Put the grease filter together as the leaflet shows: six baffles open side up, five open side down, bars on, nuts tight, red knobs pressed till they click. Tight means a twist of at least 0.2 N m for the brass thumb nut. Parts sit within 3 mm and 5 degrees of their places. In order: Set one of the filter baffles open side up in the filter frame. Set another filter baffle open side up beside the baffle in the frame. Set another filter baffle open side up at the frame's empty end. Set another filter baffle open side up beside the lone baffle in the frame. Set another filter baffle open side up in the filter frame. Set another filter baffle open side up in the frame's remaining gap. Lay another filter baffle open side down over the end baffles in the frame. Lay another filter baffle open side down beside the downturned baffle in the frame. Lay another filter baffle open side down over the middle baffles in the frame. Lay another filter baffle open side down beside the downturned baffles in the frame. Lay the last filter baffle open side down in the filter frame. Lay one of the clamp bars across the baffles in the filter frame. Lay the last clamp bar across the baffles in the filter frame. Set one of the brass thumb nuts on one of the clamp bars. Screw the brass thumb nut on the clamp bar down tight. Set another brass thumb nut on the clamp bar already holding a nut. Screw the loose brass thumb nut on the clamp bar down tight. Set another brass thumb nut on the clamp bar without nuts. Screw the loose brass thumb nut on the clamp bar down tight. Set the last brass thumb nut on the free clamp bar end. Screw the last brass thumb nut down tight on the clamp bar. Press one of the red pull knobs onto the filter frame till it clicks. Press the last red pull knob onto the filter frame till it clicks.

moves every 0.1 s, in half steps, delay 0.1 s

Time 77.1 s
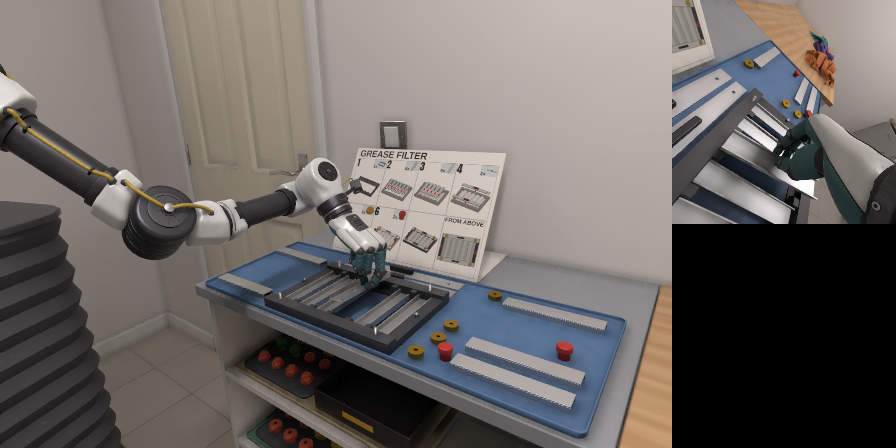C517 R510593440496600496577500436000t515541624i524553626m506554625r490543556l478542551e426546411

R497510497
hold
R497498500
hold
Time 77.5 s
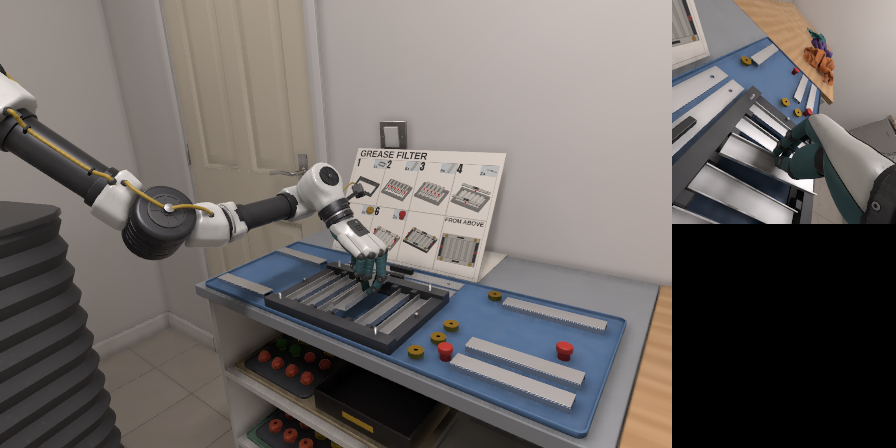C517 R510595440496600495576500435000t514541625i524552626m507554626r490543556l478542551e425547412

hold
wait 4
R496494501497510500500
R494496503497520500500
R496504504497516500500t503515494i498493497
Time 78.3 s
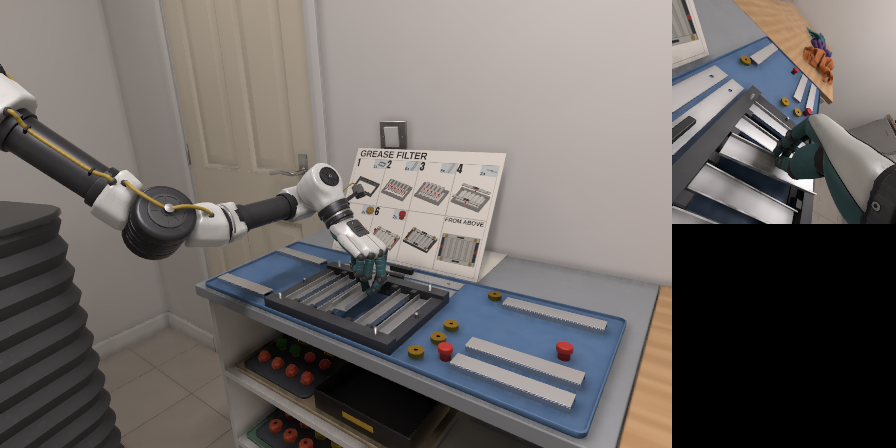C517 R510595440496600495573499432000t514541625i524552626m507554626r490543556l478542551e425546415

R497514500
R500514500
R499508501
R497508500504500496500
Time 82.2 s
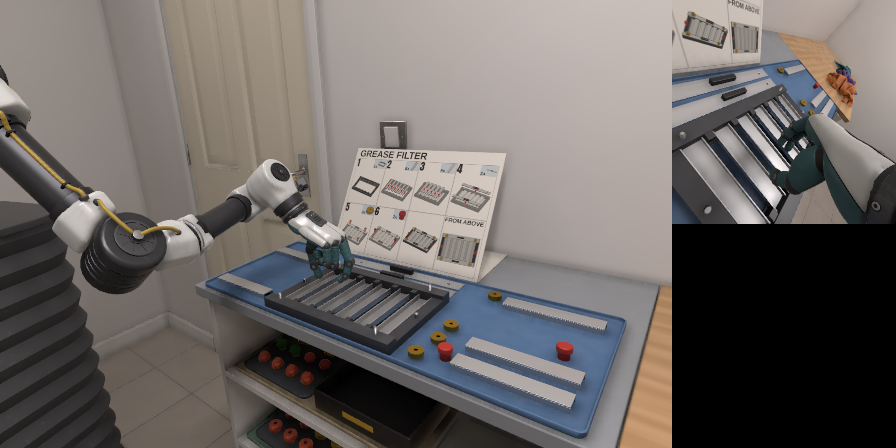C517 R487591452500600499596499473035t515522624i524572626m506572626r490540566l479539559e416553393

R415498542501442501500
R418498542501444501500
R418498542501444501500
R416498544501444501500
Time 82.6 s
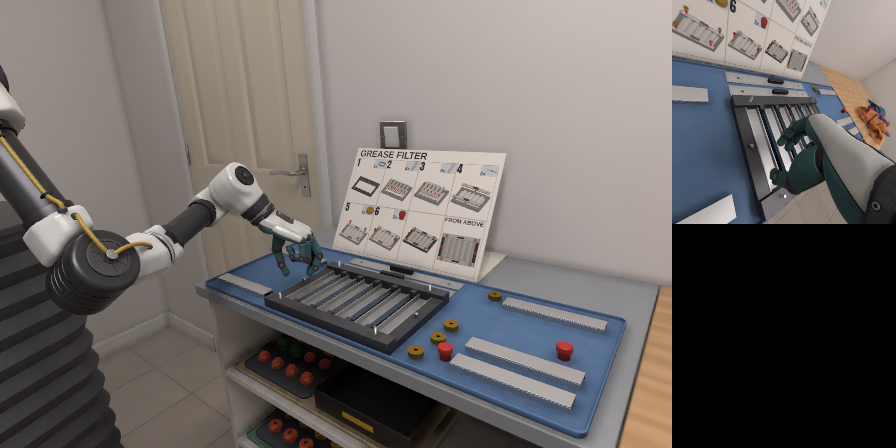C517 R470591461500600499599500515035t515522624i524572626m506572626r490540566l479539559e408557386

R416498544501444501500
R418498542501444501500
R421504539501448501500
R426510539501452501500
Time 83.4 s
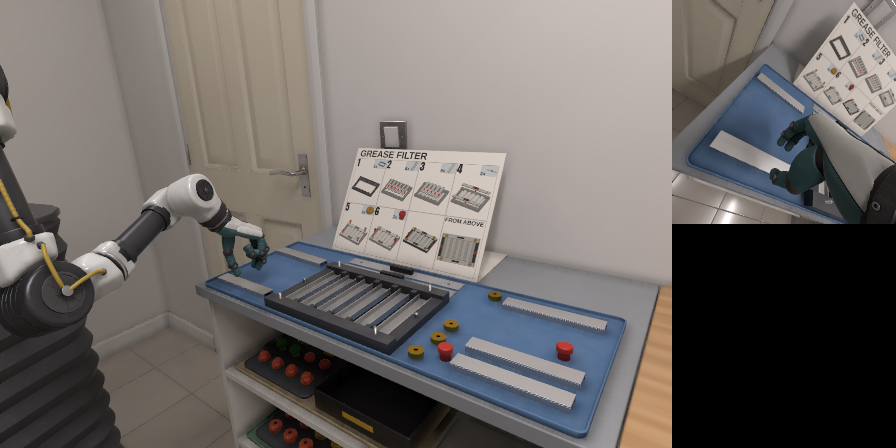C517 R440595476500600500567500574035t515522624i524572626m506572626r490540566l479539559e389566388

R484504510501488501500
hold
R497498500500500500500
hold
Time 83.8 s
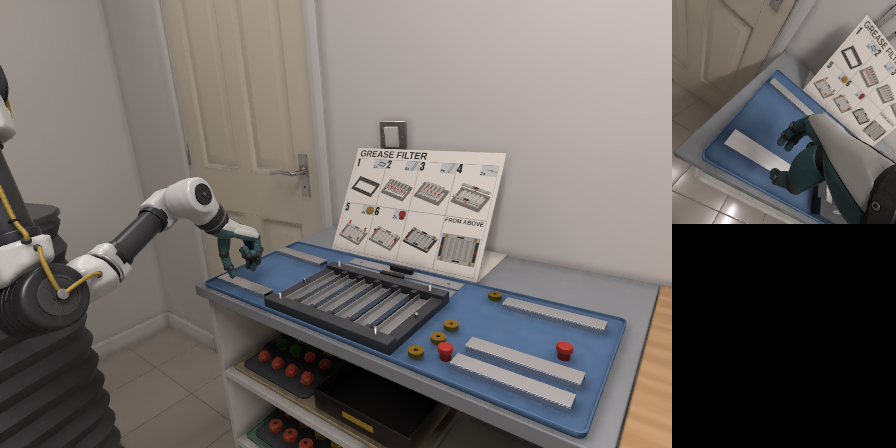C517 R439596476500600500564500576035t515522624i524572626m506572626r490540566l479539559e388566388

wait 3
R500498503
R499500504
R499500504
hold
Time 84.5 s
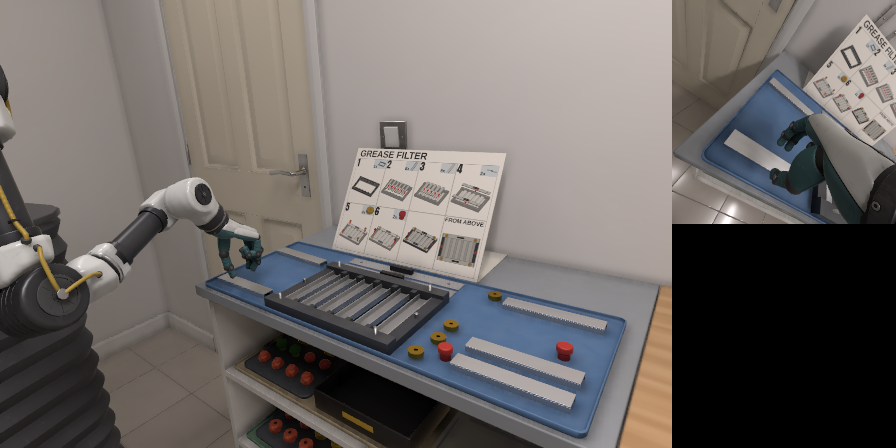C517 R439596476500600500565500576035t515522624i524572626m506572626r490540566l479539559e388566388

hold
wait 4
R499514501
R499532501
R499534501
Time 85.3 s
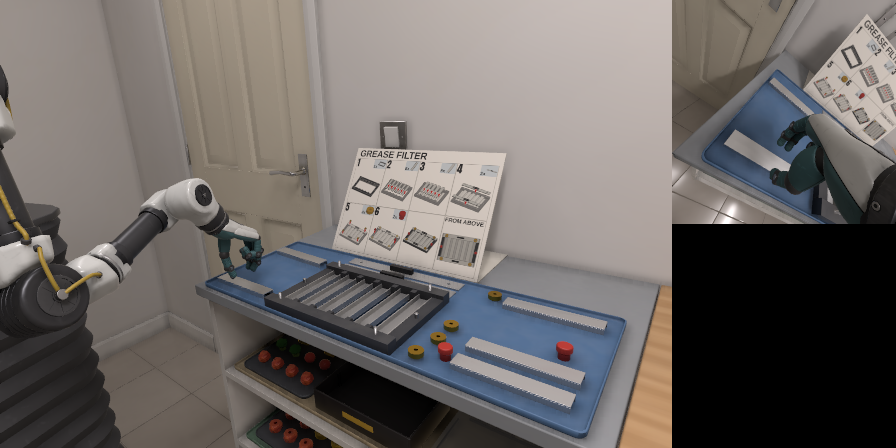C517 R439598477500600500565500576035t515522624i524572626m506572626r490540566l479539559e386567389

R499526501
R499516501
R499508501
R499502501
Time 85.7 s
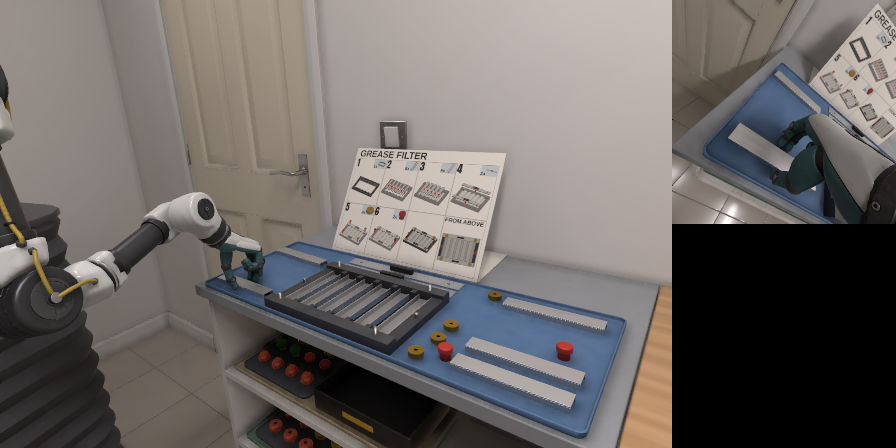C517 R439604477500600500565500576035t515522624i524572626m506572626r490540566l479539559e385567389

hold
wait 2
Rt500506500i500494500m500494500
hold
Rt500506500i500494500m500494500
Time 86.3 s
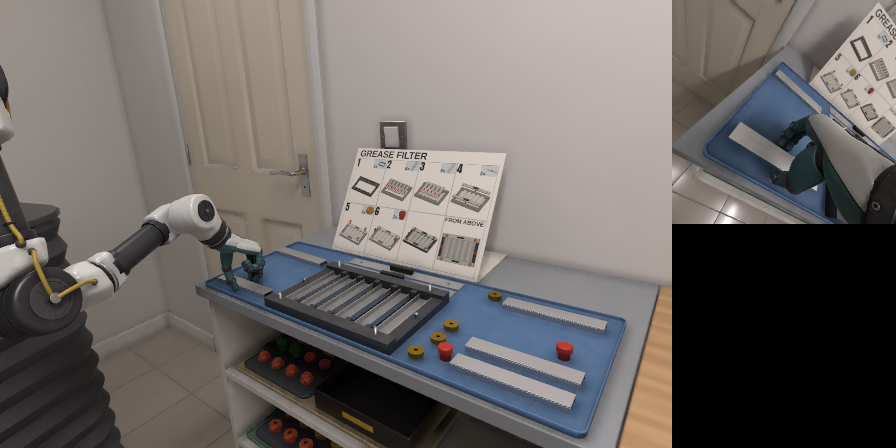C517 R439604477500600500565500576029t515525625i524569626m506569626r490540566l479539559e385567389

Rt500502499i500498499m500499499
Rt500507498i499496499m500496498r500500499l500500499
Rt501513497i499494499m500494498r500500497l501500497
Rt501516496i499493498m500493497
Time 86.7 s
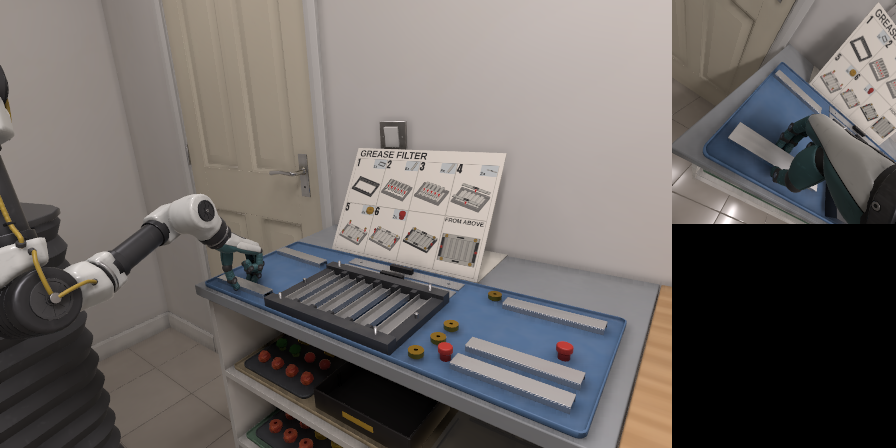C517 R439604477500600500565500576026t515526624i524567626m506567625r490540566l478539559e385567389

Rr500500497l501501497
R499492501i499492498m500492497r500500497l501501497
R499484501r500500497
R499470501m499493498r500500497l500500498
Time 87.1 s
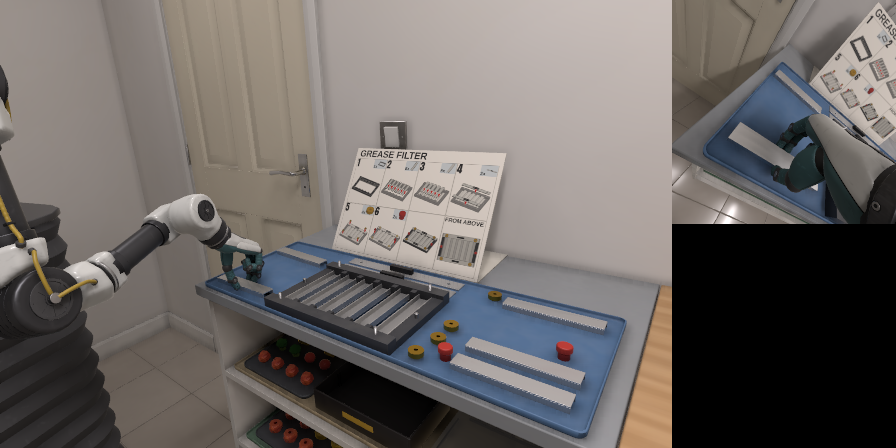C517 R439603477500600500565500576025t515526624i523567625m507567625r490540561l479540555e385567389

R499452501
R507446499500504500500r500501497l500500498
R521454490497512500500
R541468479497524500500
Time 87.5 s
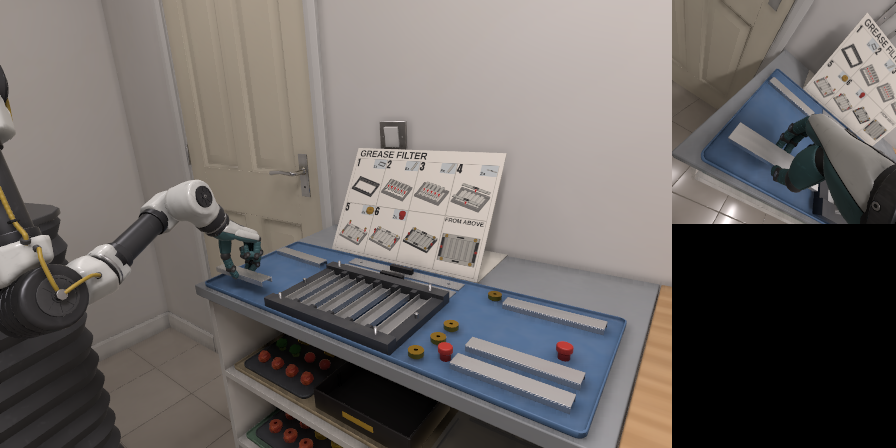C517 R441595476500600501566500575025t515527624i523567626m506567625r491540558l479540553e391565388

R559480469497534500500r499501499l500501499
R572488459497540500500
R578494456497544500500
R581496456499546499500r500501499l500501499
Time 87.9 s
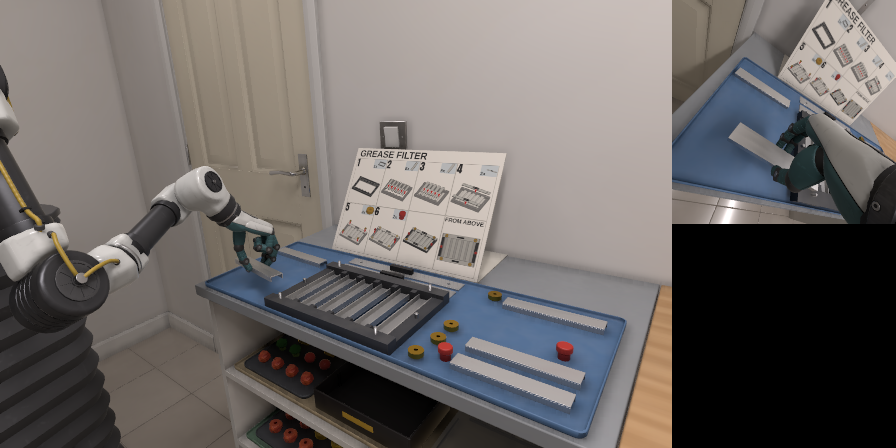C517 R454591468499600499583501556025t515527624i523567626m506567625r490541557l479541551e404558382

R581496456499546499500
R582496455497546500500
R582496455496548499500
R581498456497546497500
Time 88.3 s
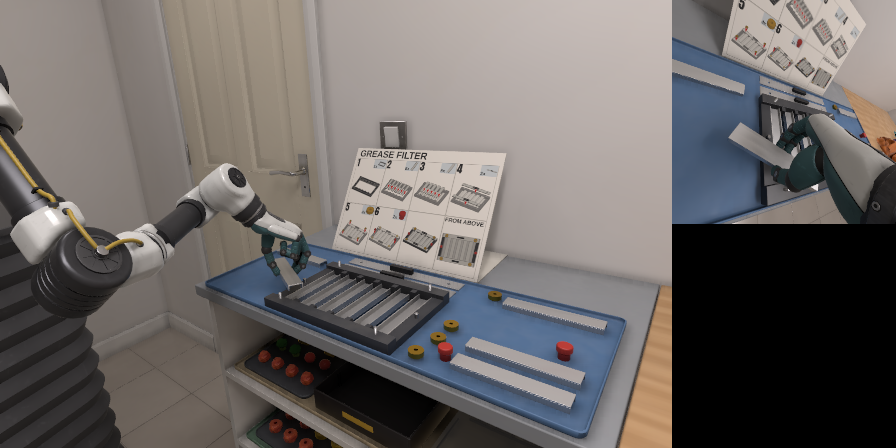C517 R474591457498600497598502520025t515527624i523567626m506567625r490542556l478542551e415550381

R582498455497546497500
R582496455497546500500
R582496455497548500500
R581496456496548499500
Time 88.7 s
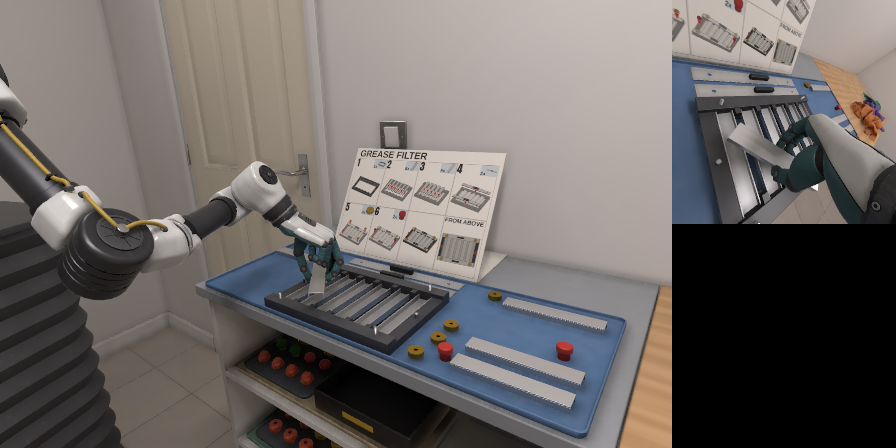C517 R490591449497600497599502490025t515527624i523567626m506567625r490542556l478542551e421546386

R581496456497546497500
R579498455497544497500
R576500458496542499500
R568502463497540500500
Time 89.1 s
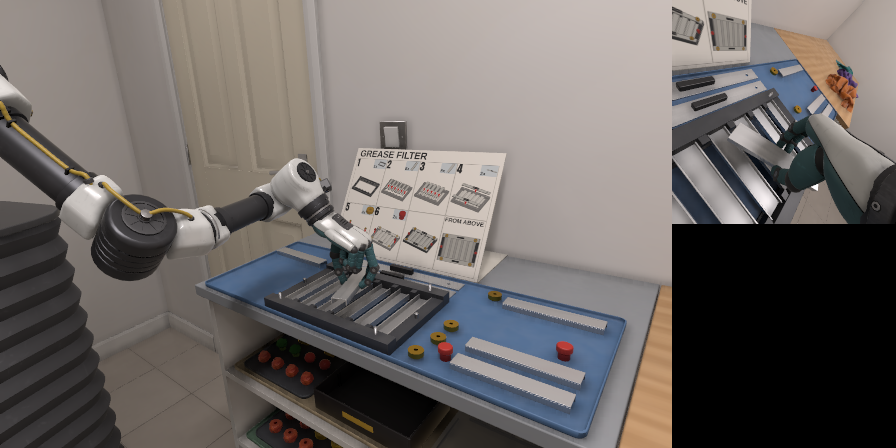C517 R507591439497600496590501457025t515527624i523567626m506567625r490542556l478542551e426545398

R555504470499532499500
R542504475497524497500
R530502482497518497500
R516506490499512499500
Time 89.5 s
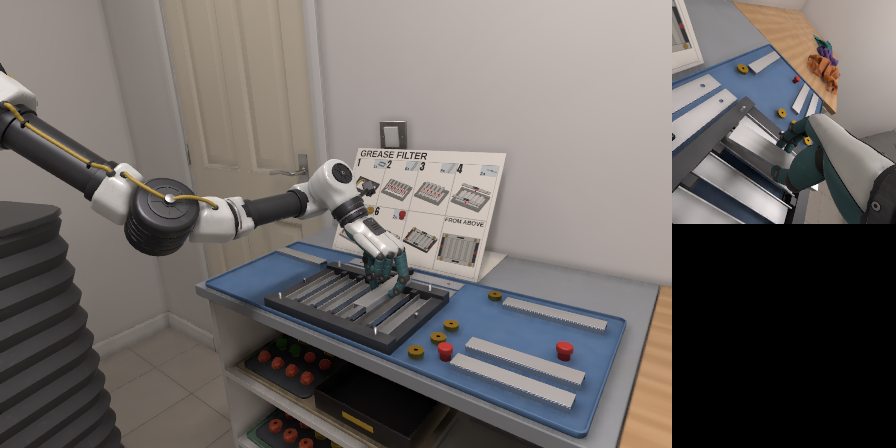C517 R519593432496600496579501438025t515527624i523567626m506567625r490542556l478542551e430541411

R504512496
R499510499
R494504500
hold
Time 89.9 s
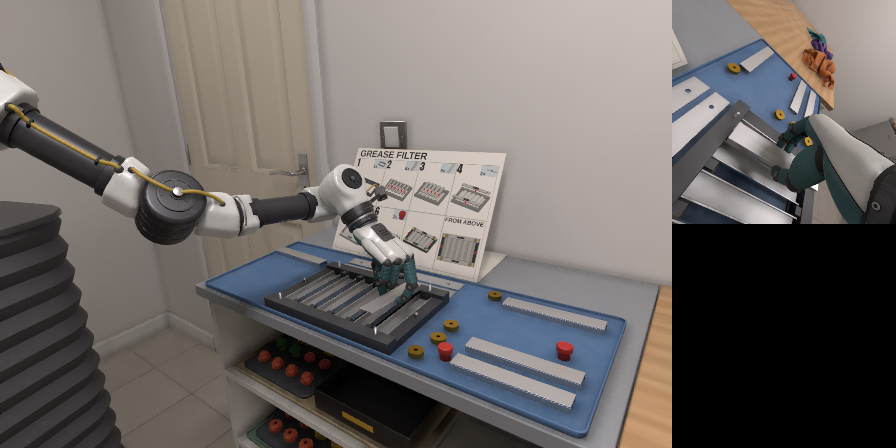C517 R521595431496600495576500435025t515527624i523567626m506567625r490542556l478542551e430541414

hold
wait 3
R497494497
hold
hold
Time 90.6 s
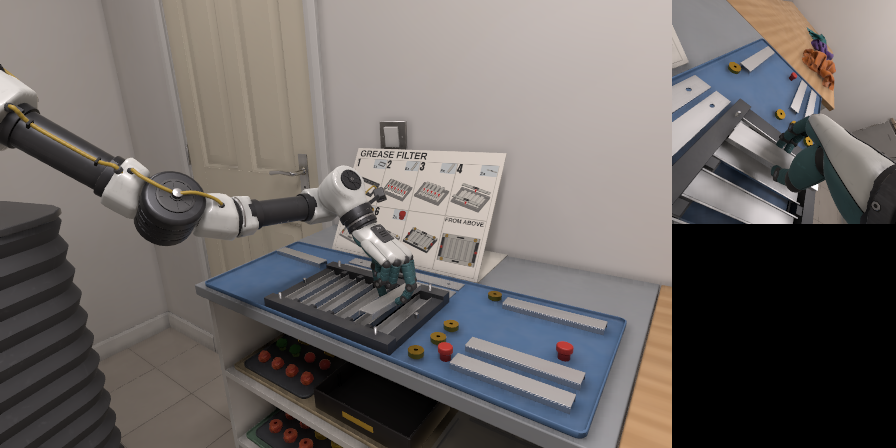C517 R521596431496600495576500435025t515527624i523567626m506567625r490542556l478542551e430541413

hold
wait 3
R494494500501500496500
R493494501500500492500
R494502500
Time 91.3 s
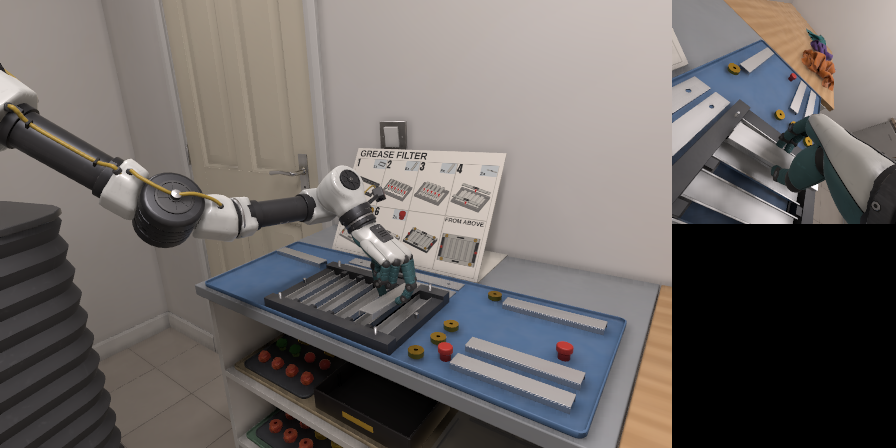C517 R521595431499600495576498435025t515527624i523567626m506567625r490542556l478542551e429542411

R496510499
R499512501
R499508504501500499500
R497508503504500496500
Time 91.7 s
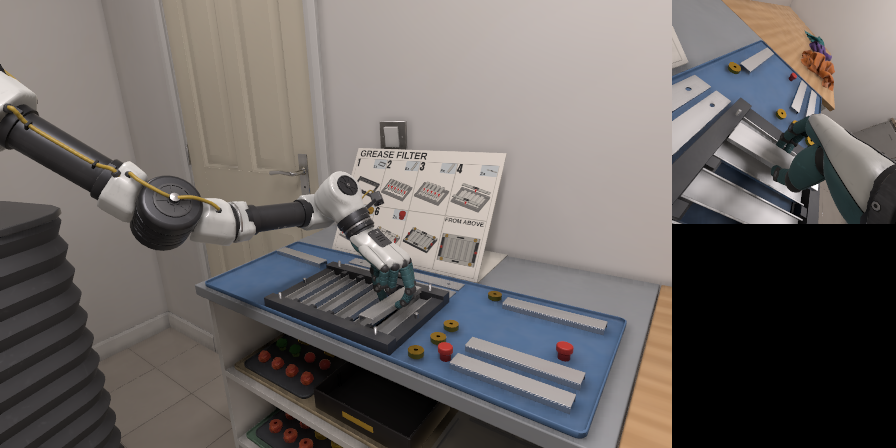C517 R521598432500600496576497435025t515527624i523567626m506567625r490542556l478542551e429543413

R494508497506500494500
R496506496507500496500
R496504496506500497500
R497502497503500497500
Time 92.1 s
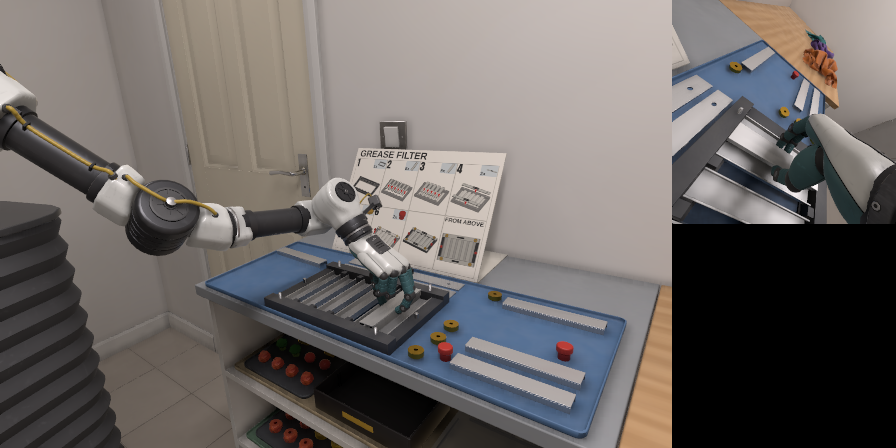C517 R521601431503600500576498435025t515527624i523567626m506567625r490542556l478542551e428544410

hold
hold
hold
Rt501508498i500496499m500497499
Rt499500500i500499500m500499500
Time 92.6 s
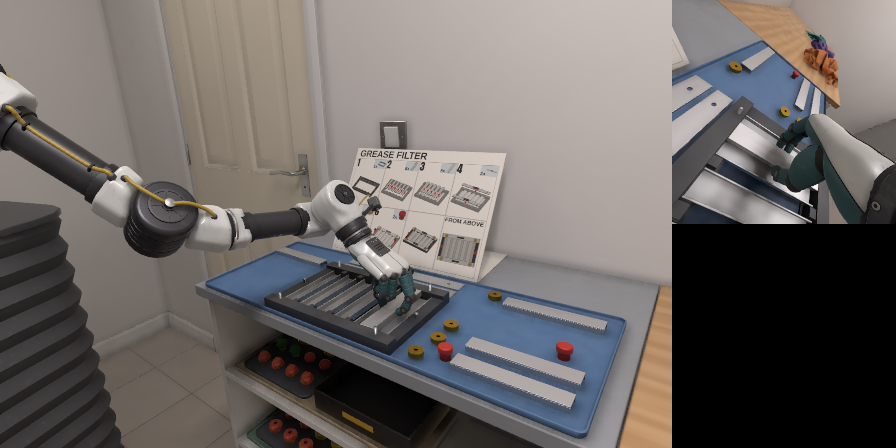C517 R521601431503600500576498435026t515526624i524567626m506567625r490542556l478542551e428544409

R496496501t500498500i500502500m500502500
Rt500496500i500504500m500504500
Ri500504500m500504500
Ri500504500r500500501l500500501
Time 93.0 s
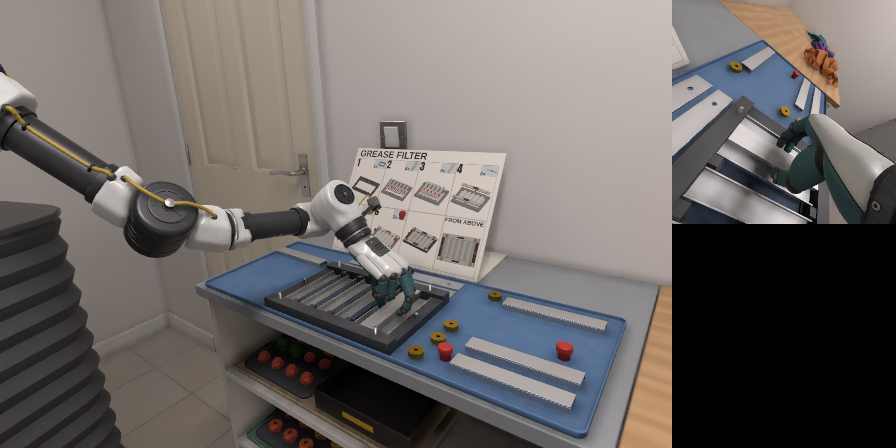C517 R520601432503600500576498435033t514522624i524570626m506571625r490542556l478542551e427544409

Ri500502500r500500503l500499504
Rr500499503l501497504
R496490499r500498507l500499504
R496482499r500499505l500500503
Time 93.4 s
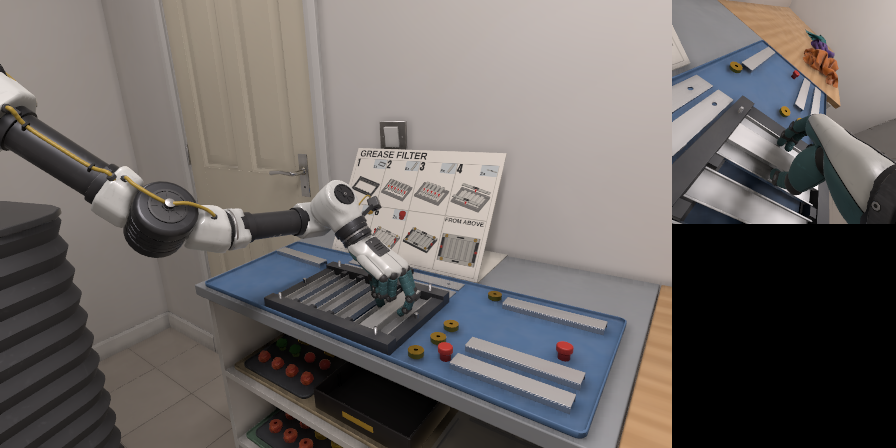C517 R520601432503600500576498435035t514522624i524572626m506572626r490541561l478539555e427544409

R497468497r500500504l500500503
R497452500r500500502
R492448503500496500500r500500502l500500502
R479462510500486500500
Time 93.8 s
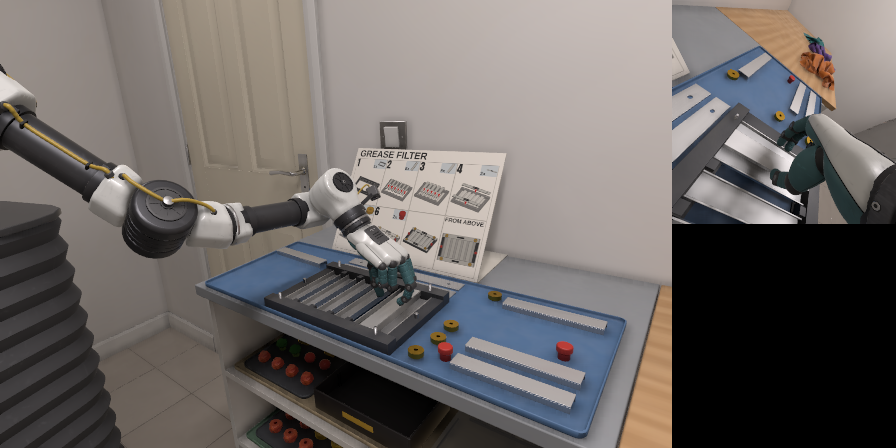C517 R519592432504600500578497437035t514522624i524572626m506572626r490540565l478540558e429543405

R462476518500474500500r500500501l501500501
R445486527499464501500
R436490532499456501500
R429494537499452501500
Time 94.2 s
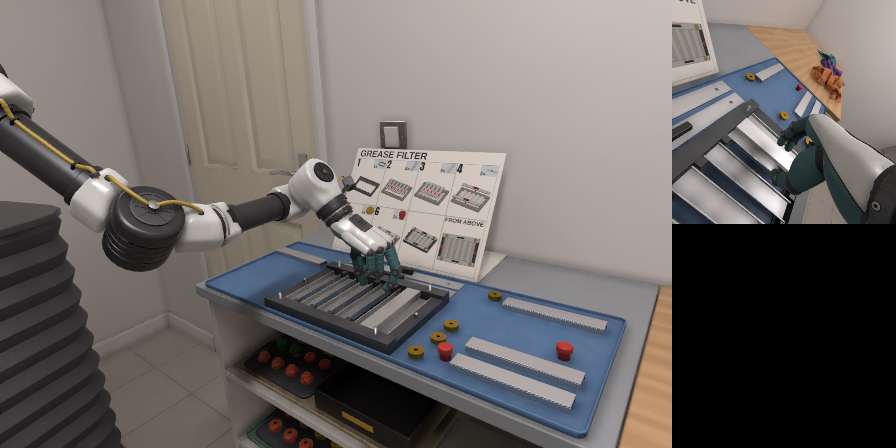C517 R508590438503600500592497461035t514522624i524572626m506572626r490540566l479540559e426543391

R428496538500450503500
R428498538500450503500
R428498538500450503500
R426498539500450503500
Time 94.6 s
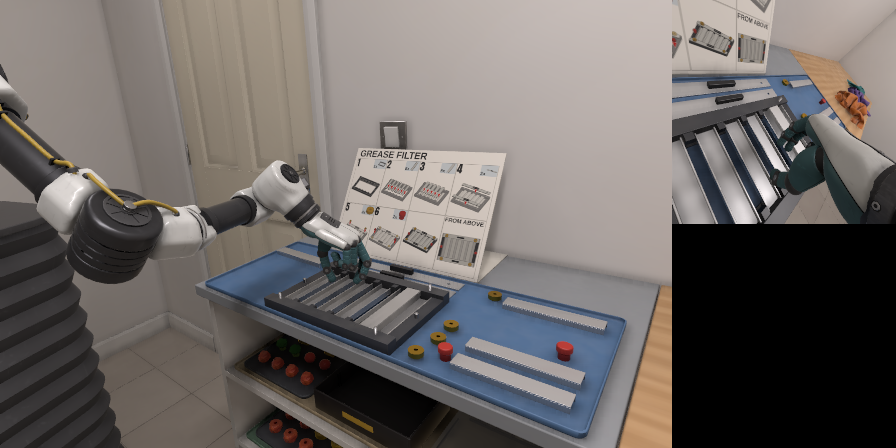C517 R495590445502600500600498491035t514522624i524572626m506572626r490540566l479540559e424540378

R428498541501448501500
R429498539501448501500
R429498539499450501500
R428496541499450501500
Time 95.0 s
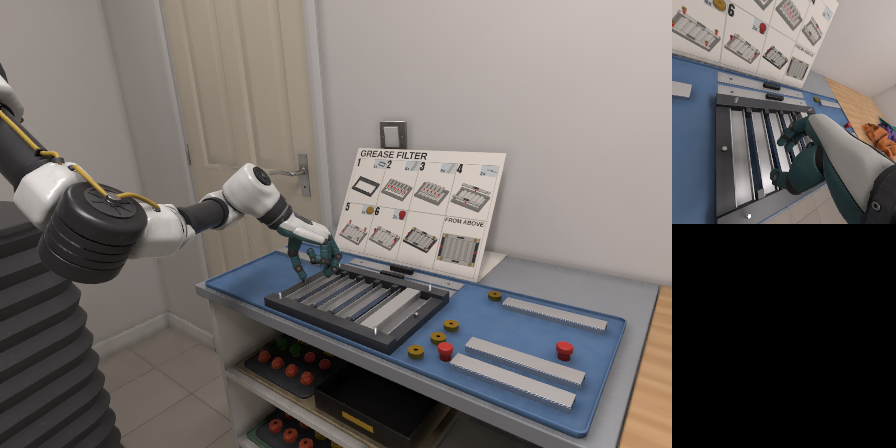C517 R480590453502600500596498528035t514522624i524572626m506572626r490540566l479540559e423536371

R429498539500452503500
R432498537500454503500
R441498534500458500500
R450498530500464500500
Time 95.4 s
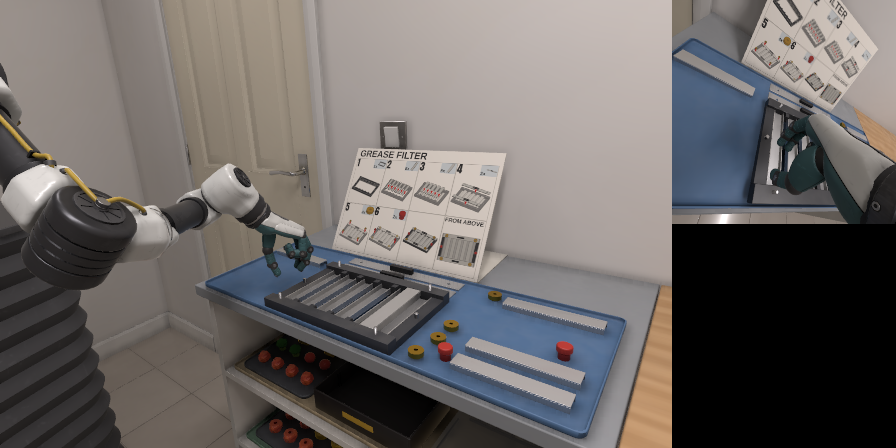C517 R465590461501600500579499561035t514522624i524572626m506572626r490540566l479540559e421538368

R459498524500472503500
R470498518500480503500
R480498511500486500500
hold
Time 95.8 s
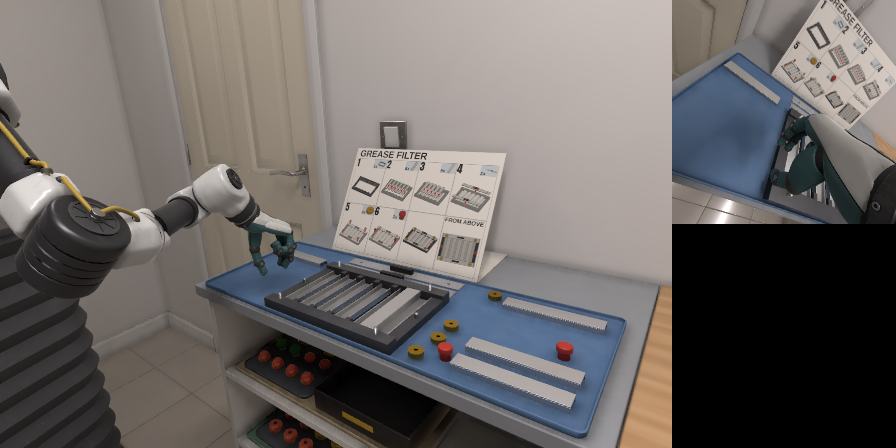C517 R459590464500600500570500571035t514522624i524572626m506572626r490540566l479540559e419540369

hold
hold
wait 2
R500500506
hold
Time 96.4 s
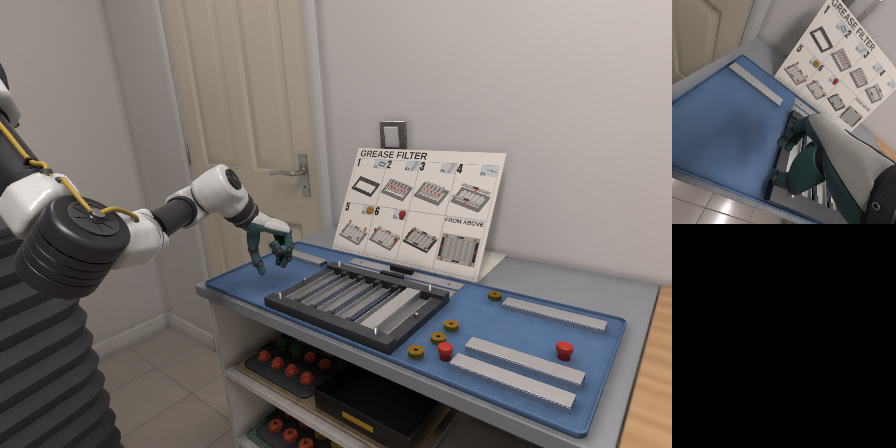C517 R459590464500600500570500572035t514522624i524572626m506572626r490540566l479540559e418540369

hold
R499498501
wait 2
B499499500
B499496500
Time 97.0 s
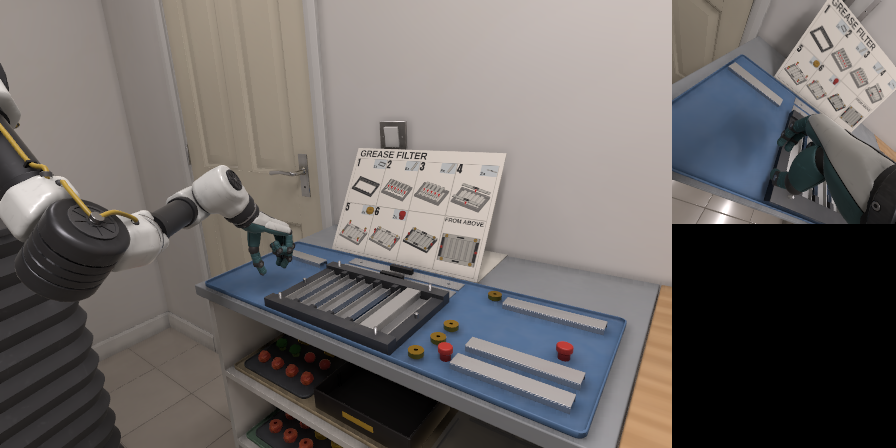C517 R459590464500600500570500572035t514522624i524572626m506572626r490540566l479540559e418541369

B498493501
B496490501
B495487501
B494483501
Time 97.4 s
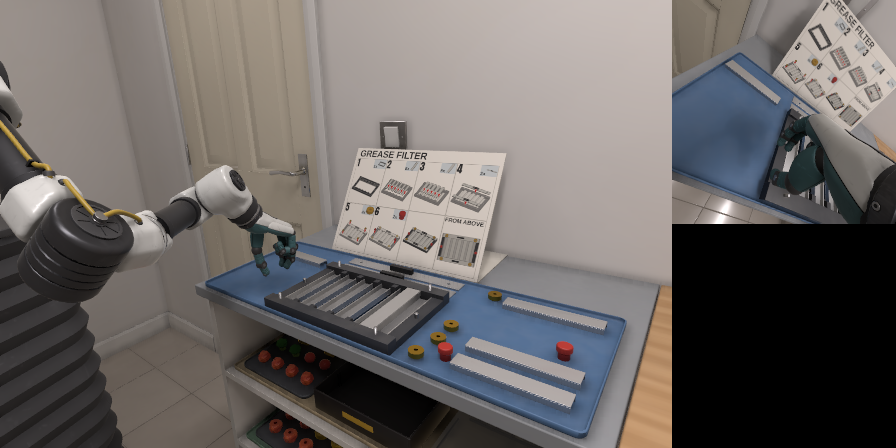C517 R462590462500600500570500572035t514522624i524572626m506572626r490540566l479540559e422540366

B493481501
B492479502
B492476502
B491473502
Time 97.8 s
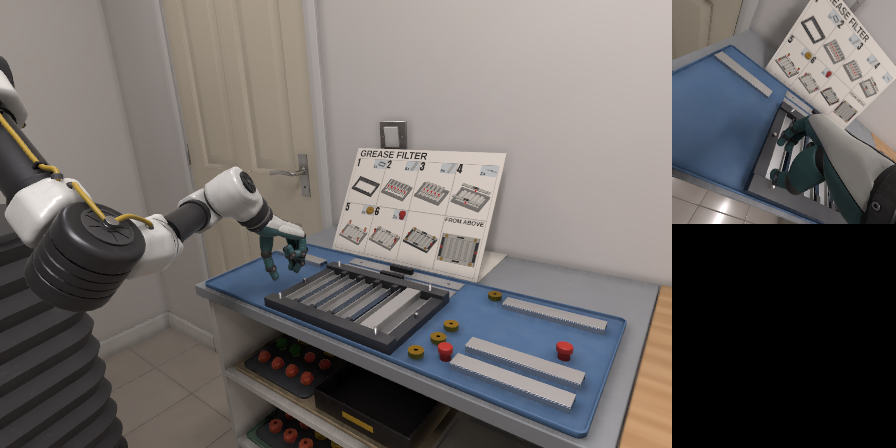C517 R470590454500600500569500572035t514522624i524572626m506572626r490540566l479540559e429540360

B490471502
B489469502
B488467502
B487465503
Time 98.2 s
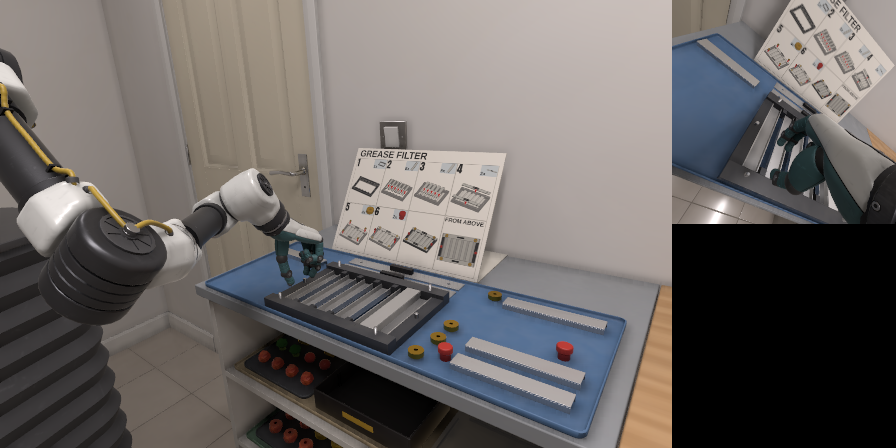C517 R479590446500600500569500573035t514522624i524572626m506572626r490540566l479540559e439540351

B487463503
B487461503
B486461503
B486459503
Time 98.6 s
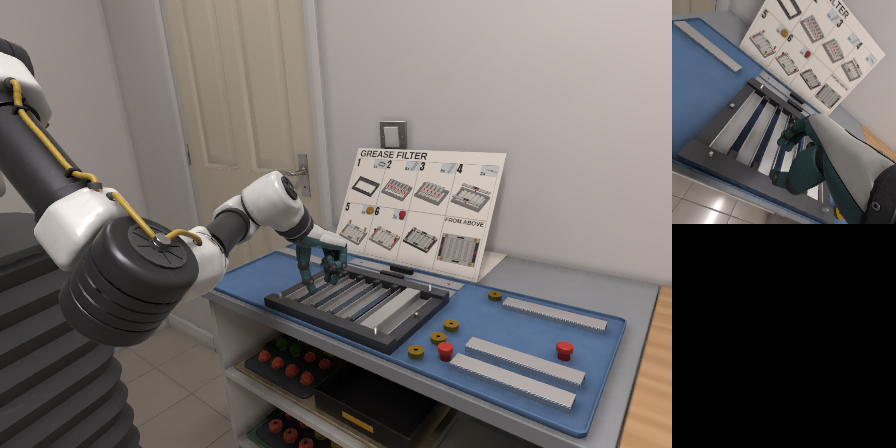C517 R492590434500600500568500573035t514522624i524572626m506572626r490540566l479540559e451540339

B486459503
B485458503
B484457503
B485457503
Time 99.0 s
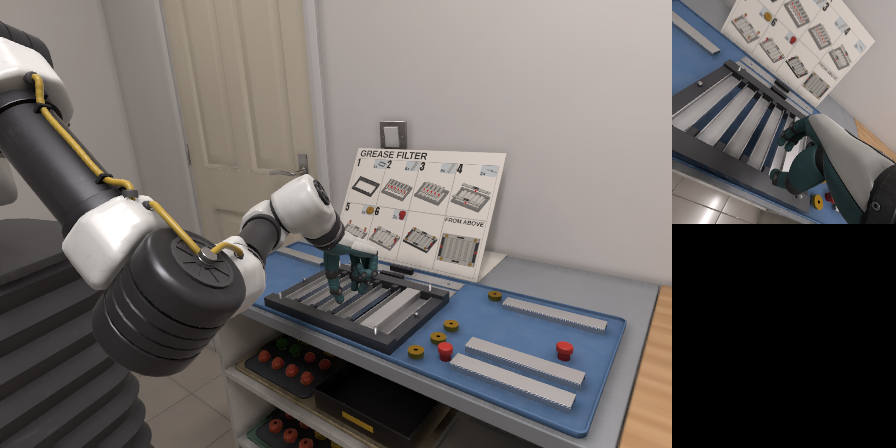C517 R504590424500600500568500574035t514522624i524572626m506572626r490540566l479540559e465540327

B485457503
B485457503
B485457503
B485458503
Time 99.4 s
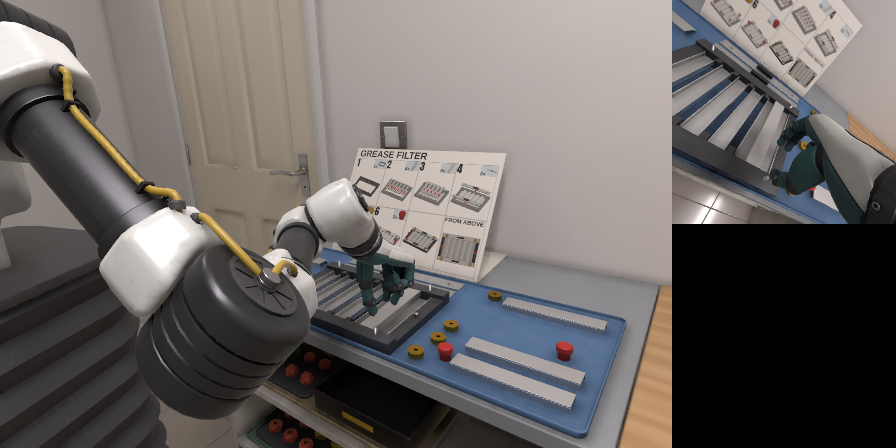C517 R518590411500600500567500574035t514522624i524572626m506572626r490540566l479540559e480541315

B485459503
B486460503
B486460503
B487462503
